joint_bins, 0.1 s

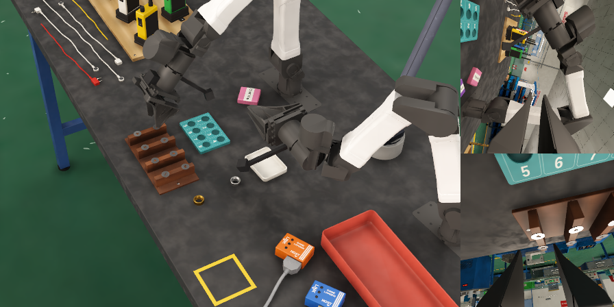R joints -7 3 122 16 90 0, 445 -348 910, 63 -7 -78, 12 99 0, 44. L joints 48 17 134 -64 41 -81, 314 -130 1029, -12 -99 4, 11 3 99, 15. Camera 1095 893 2207, -40 -57 -71, -82 57 1

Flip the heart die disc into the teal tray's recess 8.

129 128 132 122 130 129 150 128 128 128 128 128 128 53
